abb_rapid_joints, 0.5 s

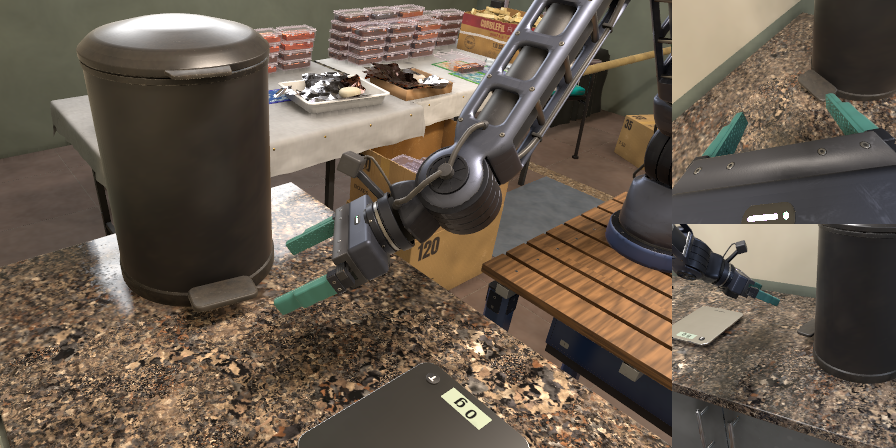R joints -83 31 9 104 -99 36 -59, 259 761 139, 53 64 -56, 77 -63 0, 110. Camera -191 1058 537, 67 -54 -52, -61 -79 4
MoveAbsJ [-83.0,30.7,9.0,104.4,-98.5,35.7,-58.8], vmax, fine, tool0;
g_MoveTo 110.0;

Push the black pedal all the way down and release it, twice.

Stop;
